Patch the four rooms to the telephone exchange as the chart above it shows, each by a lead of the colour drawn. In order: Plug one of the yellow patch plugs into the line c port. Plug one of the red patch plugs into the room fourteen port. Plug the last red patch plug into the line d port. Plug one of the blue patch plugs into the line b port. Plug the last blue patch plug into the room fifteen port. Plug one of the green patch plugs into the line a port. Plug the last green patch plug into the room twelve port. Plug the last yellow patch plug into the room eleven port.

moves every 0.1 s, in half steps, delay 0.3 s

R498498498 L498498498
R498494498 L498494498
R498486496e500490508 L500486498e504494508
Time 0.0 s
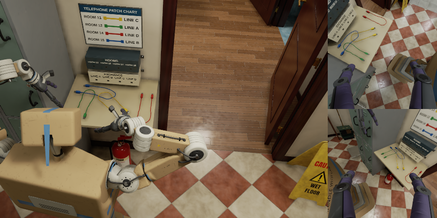C548 R452742449448560561570488571126t500426646i500574647e539721399 L382751493543588519542499409126t500575646i500426647e305709456

R500474496e500478512 L500474496e503484514
R500462498e499466514 L500462496e503474516
R498452498e497460518 L498452496e505464512
R498442498e493454520 L498442498e510458510
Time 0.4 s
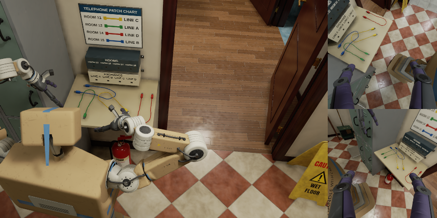C548 R452740448448560561570489571126t500426646i500574647e539718401 L382749493543588519542499409126t500575646i500426647e306707458

R498444496e493454518 L498444498e510456508
R500448498e495456516 L500448498e508458508
R500452498e497458514 L500452498e506458506
R498454498e498458512 L500452498e504458506
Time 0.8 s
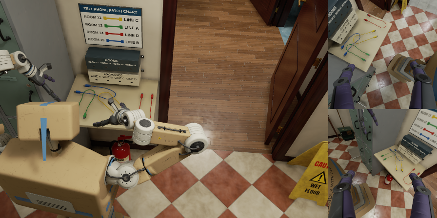C548 R452729449448560561570489571126t500426646i500574647e538709404 L382738493543588519542499409126t500575646i500426647e307699459

R498454496e498458512 L498454498e502458504
R498452496e498458512 L498452496e502456502
R498452496e498458510 L500452496e502454500
R500458498e498460510 L500458496e502458502
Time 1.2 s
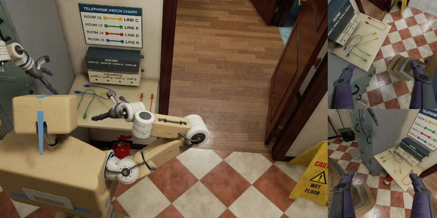C548 R452720449448560561570489571126t500426646i500574647e537701406 L382729493543588519542499409126t500575646i500426647e308690460

R500454498e498458510 L500454498e502456502
R498454498e498458510 L498454498e500456502
R498454498e498458510 L498454498e500456502
R498454496e498458510 L498454496e502456502
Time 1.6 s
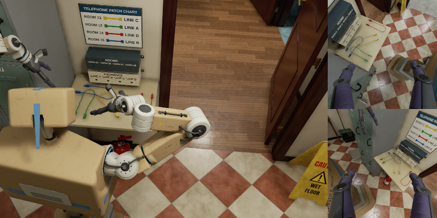C548 R452711449448560561570489571126t500426646i500574647e537692408 L382720493543588519542499409126t500575646i500426647e308681460

R498454496e498458508 L500452496e502456502
R500454496e500458506 L500454498e502456502
R500462498e502462506 L500462498e498460504
R500472498e502472504 L498474498e496470504
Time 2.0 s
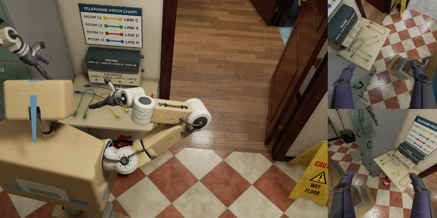C548 R452702449448560561570489571126t500426646i500574647e536683409 L382710493543588519542499409126t500575646i500426647e308672460

R498486498 L498486496
hold
hold
hold
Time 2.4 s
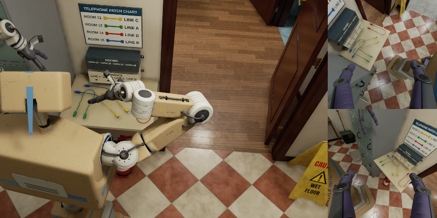C548 R452696449448560561570489571126t500426646i500574647e537677410 L382705493543588519542499409126t500575646i500426647e307666461

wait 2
B503496500
B508488500
L504498500 B514479500
B521469500
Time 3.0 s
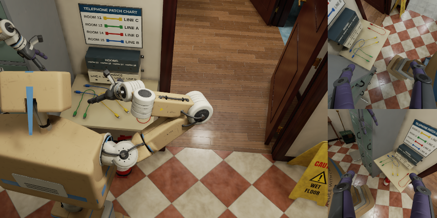C548 R452696449448560561570488571126t500426646i500574647e537677410 L382705493543588519542499409126t500575646i500426647e308666461

B527461500
B533452500
B535448500
B539443500
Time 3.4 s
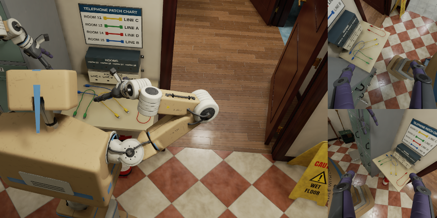C548 R462696453448560561570488571126t500426646i500574647e551677415 L392705497543588519542499409126t500575646i500426647e322666467

B539442500
B540442500
B538444500
B534449500
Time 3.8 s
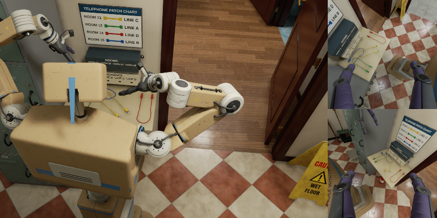C548 R491696464448560561570489571126t500426646i500574647e575677425 L420705509543588519542499409126t500575646i500426647e346666476

B530455500
B526462500
B520472499
B513481499
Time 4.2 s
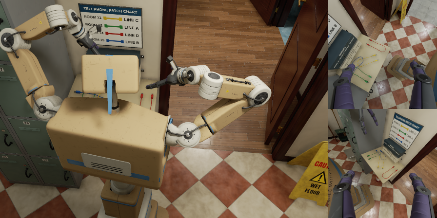C548 R513696473448560561570489571126t500426646i500574647e599676435 L443705518543588519542499409126t500575646i500426647e369666485

B506491500
B506496499
B511495495
B520491491
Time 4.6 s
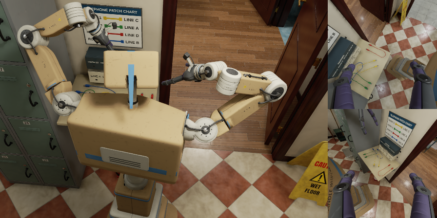C548 R525696478448560561570489571126t500426646i500574647e608676439 L454705522543588519542499409126t500575646i500426647e378666489

B528488489
B535485486
B540483483
B541482482
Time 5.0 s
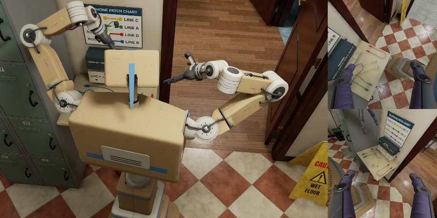C548 R528696481449560562571488570126t500426646i500574647e614677443 L458705527544588518540499408126t500575646i500426647e386666498

B542482483
B540483484
B536484485
B530486487
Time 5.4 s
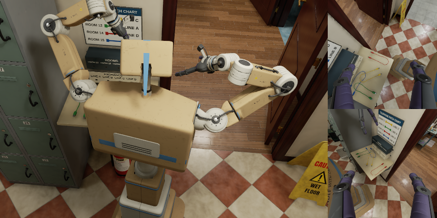C548 R543697494452560564574489566126t500426646i500574647e625677451 L475705543544588516536499407126t500575646i500426647e400666517

B522490491
B513495495
hold
hold
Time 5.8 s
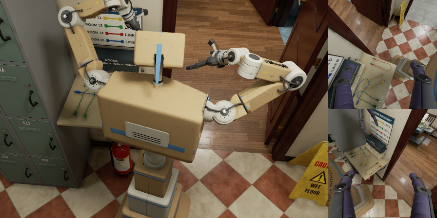C548 R554696503455560566577489563126t500426646i500574647e634676456 L489705555545588514532499405126t500575646i500426647e411666531

hold
hold
hold
hold
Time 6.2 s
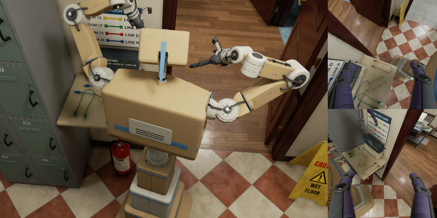C548 R555696504455560566577488563126t500426646i500574647e635676457 L490705556545588514532499405126t500575646i500426647e412666532

hold
hold
hold
hold
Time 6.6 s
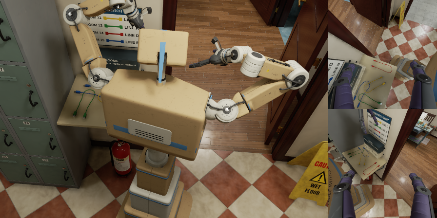C548 R556696505455560566577489563126t500426646i500574647e635677457 L491705557545588514532499405126t500575646i500426647e413666532

E501501
E516511
E541529
E565546
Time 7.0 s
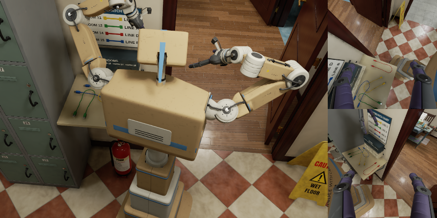C548 R555696504455560566577488563126t500426646i500574647e635677457 L490705556545588514532499405126t500575646i500426647e412666532

E573551
E558541
hold
hold
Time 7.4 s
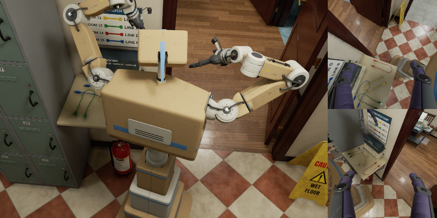C548 R555696505455560566577489563126t500426646i500574647e635677457 L490705557545588514532499405126t500575646i500426647e412666532

hold
hold
hold
hold
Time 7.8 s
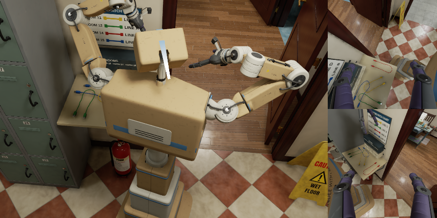C548 R555696505455560566577488563126t500426646i500574647e635677457 L490705557545588514532499405126t500575646i500426647e412666532

L493516496499492504500t500498500i500503500e497500497
L486538496498480508500t500488500i500512500e493498494
L478568496495466513500t500488500i500512500e492496492
L472588495492454516500t500490500i500511500e498492491
L466608495489446518500t500493500i500511500e506488491
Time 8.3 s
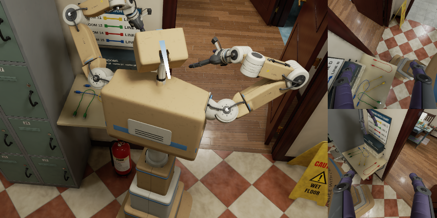C548 R555696505455560566577489563126t500426646i500574647e635677457 L489709557542589516538499407123t500570646i500431647e412666532

L464618497485440519500t500494500i500511500e520490503
L462622496483438516500t500495500i500511500e529506524
L461626498481438516500t500494500i500511500e535526542
L461624498478438513500t500493500i500511500e532542552
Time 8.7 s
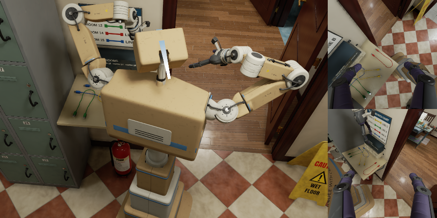C548 R555696504455560566577488563126t500426646i500574647e635677457 L483730556523595521568499427095t500558646i500446647e413664530

L459622498477438510500t500492500i500511500e528554553
L459622498477438508500t500492500i500512500
L459622500478440507500t500492500i500512500
L459622500476440504500t500492500i500512500
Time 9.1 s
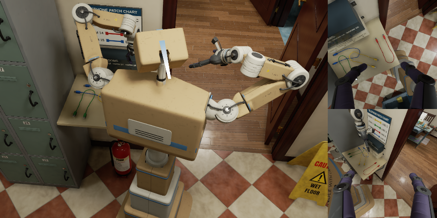C548 R556696505455560566577489563126t500426646i500574647e635677457 L474757556506599512593499464074t500550646i500459647e419671540

L457626499475438500500t500492500i500506500
L457624499476438496500t500489500i500505500
L457624499479438494500t500488500
L459624500479440493500t500497499i500507498
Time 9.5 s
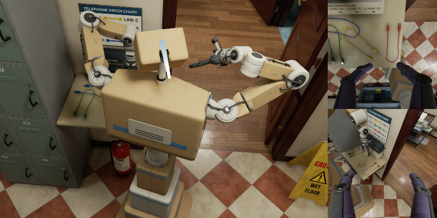C548 R556696505455560566577489563126t500426646i500574647e635677457 L466783556500600494600500507051t500539646i500472647e419689549

L459624500480440491500t500490497i500518494e456606493
L463614499484448490500t500496500i500499500
L471600499488460489500
L485574500496478493500t500501501
